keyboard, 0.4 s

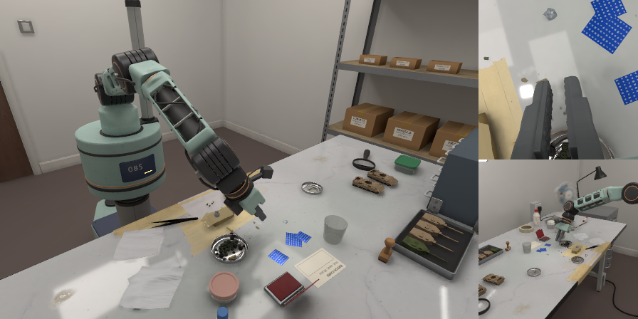R 69 436 549, 48 83 27, 58 -7 -81, 11. Camera 484, 1 44 90, 100 -2 0

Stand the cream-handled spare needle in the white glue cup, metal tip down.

> a55 f14 s54 k1 l1
